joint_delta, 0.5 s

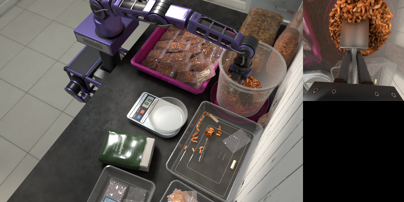R joints 8 69 19 32 -22 80 102, 722 -58 119, 2 -7 -100, 98 -18 3, 16. Torso joints 54. Camera 801 -807 1114, -31 44 -84, 86 50 -6

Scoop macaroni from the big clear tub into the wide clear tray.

R543526555497567485554484
